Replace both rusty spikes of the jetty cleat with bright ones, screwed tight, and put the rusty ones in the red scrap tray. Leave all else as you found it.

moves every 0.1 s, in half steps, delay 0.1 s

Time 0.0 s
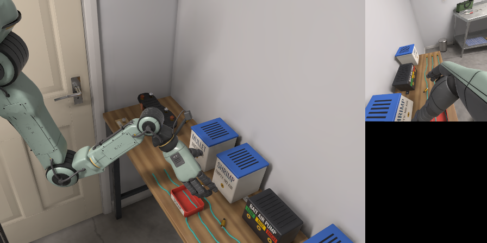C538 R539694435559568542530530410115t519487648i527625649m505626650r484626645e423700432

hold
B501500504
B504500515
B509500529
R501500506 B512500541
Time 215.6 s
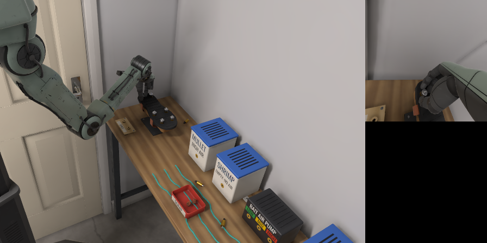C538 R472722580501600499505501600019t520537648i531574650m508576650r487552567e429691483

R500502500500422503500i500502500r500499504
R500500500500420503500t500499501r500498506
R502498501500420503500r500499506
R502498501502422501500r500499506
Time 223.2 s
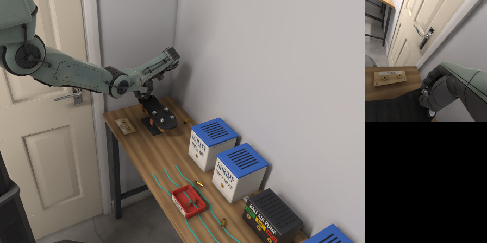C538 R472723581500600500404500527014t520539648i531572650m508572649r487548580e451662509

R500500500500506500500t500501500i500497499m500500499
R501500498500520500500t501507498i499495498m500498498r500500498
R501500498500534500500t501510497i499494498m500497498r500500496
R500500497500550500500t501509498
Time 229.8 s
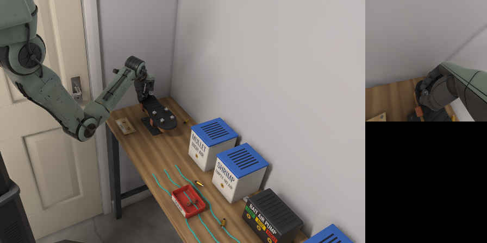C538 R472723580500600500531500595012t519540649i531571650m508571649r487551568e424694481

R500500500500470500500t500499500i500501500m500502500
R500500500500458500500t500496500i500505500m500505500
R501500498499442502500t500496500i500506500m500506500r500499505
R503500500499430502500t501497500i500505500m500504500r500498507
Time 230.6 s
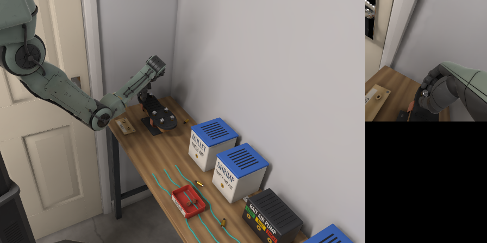C538 R472723580501600500461500592022t519536648i531577650m508578649r487548576e438685490

R502500501499428502500i500499500r500500501
R502498501500434500500t500505499i499496499m500498499r500500499
R500498500500444500500t501511497i499494498m500495498r500500496
R498498499500458500500t500498501i500501500m500500501r500500499
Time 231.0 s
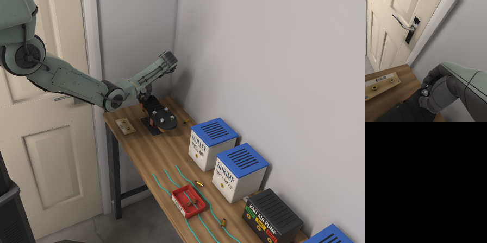C538 R472723580500600500413500550021t520537648i531576650m508577649r487548579e448671502

R498498499500474500500r500500502
R500500500498488499500t499494502
R500500500498494499500m500501500
Rt499500500
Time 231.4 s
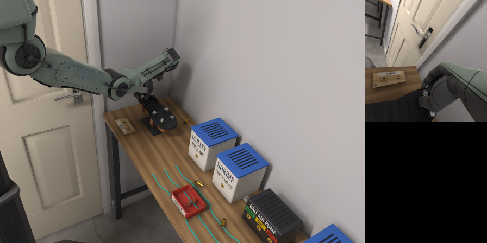C538 R472723580500600500404500529022t520535649i531576650m508577650r487548579e451663508

Rt500501500
R502500501
hold
Rt500502499
Rt500505499i500497500m500496500
Rt500506500i500496500m500495500
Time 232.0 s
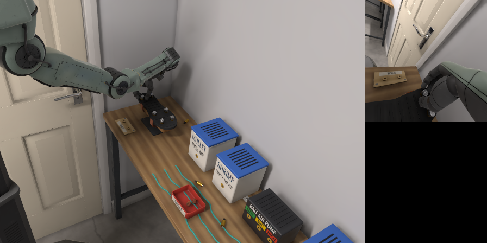C538 R472723580500600500404500528022t519536649i531577650m508577650r487548580e451662508

R500500500500502500500t500504500i500496500
Rt500498500i500495500m500495500
R500500500t500498500i500495500m500495500
Ri500495500m501500500
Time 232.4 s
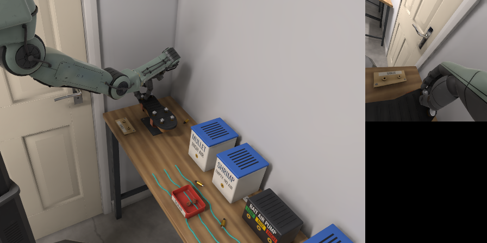C538 R472723580500600500404500529013t519540649i531572650m508572650r487548580e451663508

R502500501500502500500t501507498i499497499m500497498
R503500500500504500500t502519494i498493497m499492496r500500497
R501500498500516500500t503528490i497489495m499487494r500500496
R500500500500530500500t502522492m499489495
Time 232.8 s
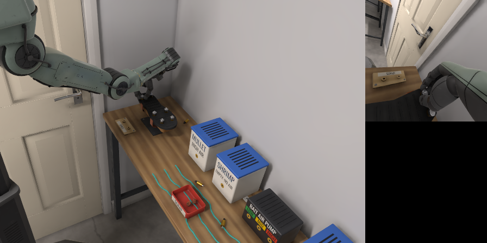C538 R472723581500600500405500530011t520540648i531570650m508571650r487548580e451663508

R500500500500544500500t502521493r500500496
R500500500500558500500
R500500500501568498500t502522492i498488495r500500497
R500500500501572498500t503526490i498486495m500488494r500501497
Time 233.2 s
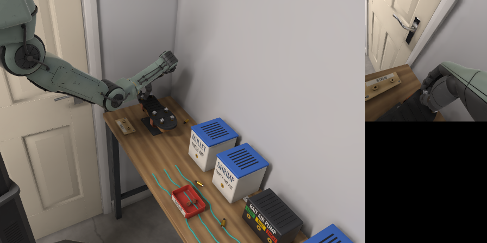C538 R472723580500600499420500560009t519542648i530570650m508569649r487548574e447674500

R500500500502574501500t504521493i499489496m500490496r500501497
R500500500502576501500t506523491i498488495m499488494r500501497
R500500500500574500500t507520493i498491497m499489495r500501497
R500500500498572499500
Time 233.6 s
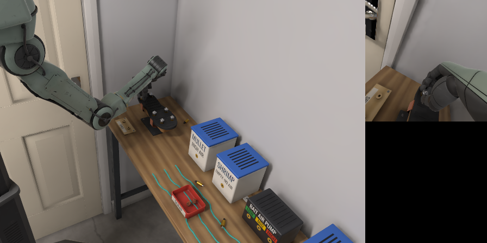C538 R472723580499600500465500594007t515542648i531568649m508570649r487549570e436686488

R500498503501566498500t510522492m500488494r500501498
R502498501501552498500t511525491i497490496m499485494r500502499
R502498501500534500500t512528489i497488495m499484493
Rt513529488i497487494m499483492
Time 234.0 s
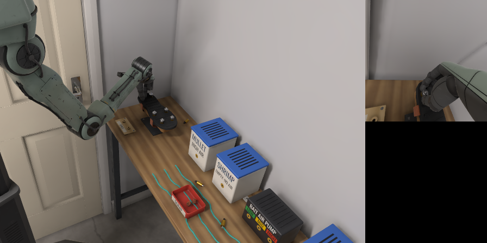C538 R472723580500600500513500599006t513543647i531567649m508570649r487551568e427692481

Rt514529488
Rt515529488
hold
Rt509517495i497493498m499491496
Rt501502500i500499500m500499500
Rt500499500i500501500m500501500
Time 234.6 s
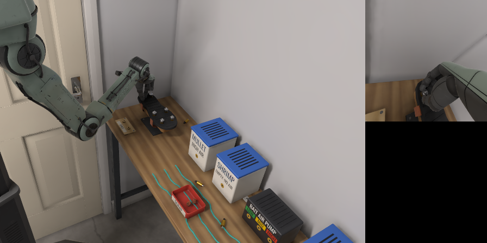C538 R472723580500600501519499598006t513543647i532567649m508570650r487552568e426693481

hold
Rt501500499i500501499m500501499
Rt501500499
Rt500497500i500504500m500505500
Rt504492500i500510500m500508500r500498505
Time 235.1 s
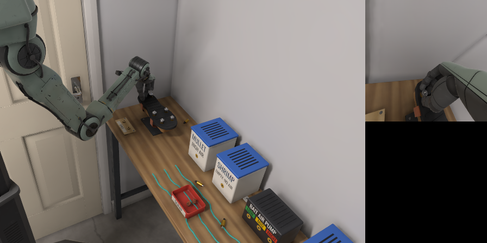C538 R472723580500600500519500598011t513540647i533569649m509572649r487552568e426693481

Rt506487501i498515500m500511500r500497508
R498500499500502500500t505490501i498511501r500497508
Rt503495501r500499506
Rr500499504
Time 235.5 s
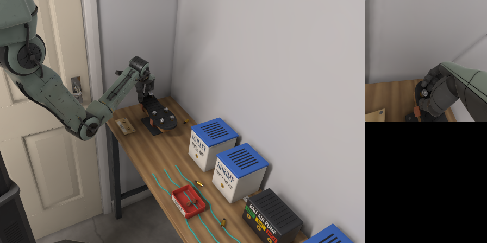C538 R472722580500600500520500598030t517531648i532581649m509581649r487549573e426693481

R500496500r500500503
R500488500r500500502
R500472497501500498500t501500500
R496454492504502498500
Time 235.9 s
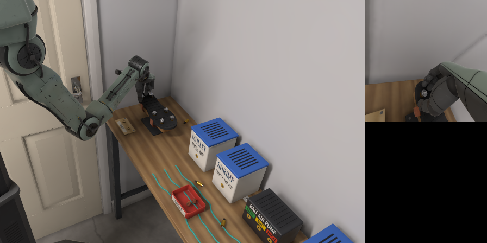C538 R472721580500600500520500598036t519529648i531584650m509583649r487549579e426693481

R490442480512508494500
R481442464523516489500
R475444452531522488500
R473448446535524488500
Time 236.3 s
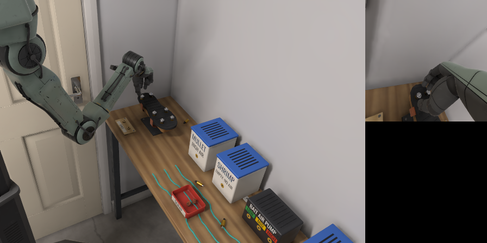C538 R470710576505599510526489596036t519529648i531584650m509583649r487549579e422696476

R471454445537524487500
R475468455530518489500
R485482472521512495500
R495492486
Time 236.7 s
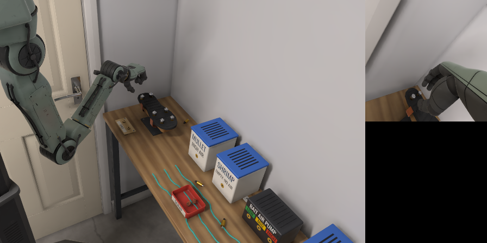C538 R464699566518593534539462584036t519529648i531584650m509583649r487549579e409702456

R498498496503502500500
hold
R498500499
hold
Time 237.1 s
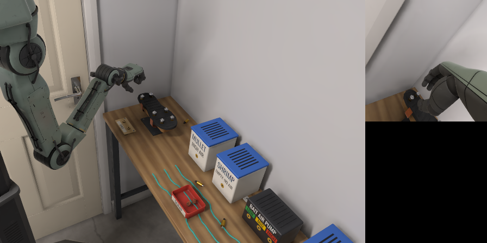C538 R464698564519591537541458581036t519529648i531584650m509583649r487549579e407703453

hold
hold
hold
hold
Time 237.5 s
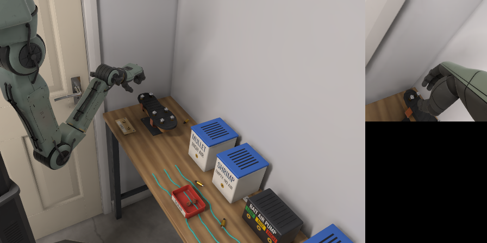C538 R464698564519591537541458581036t519529648i531584650m509583649r487549579e407703453

hold
hold
hold
hold
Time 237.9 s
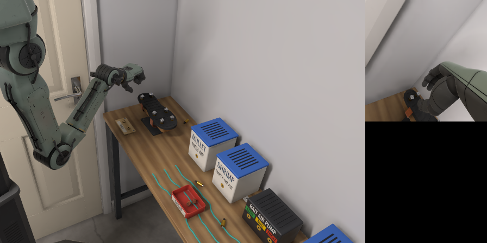C538 R464698564519591537541458581036t519529648i531584650m509583649r487549579e407703453

hold
hold
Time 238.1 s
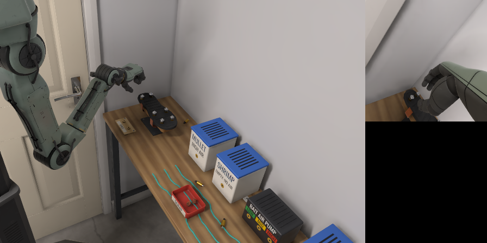C538 R464698564519591537541458581036t519529648i531584650m509583649r487549579e407703453

hold
hold
hold
hold
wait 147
done
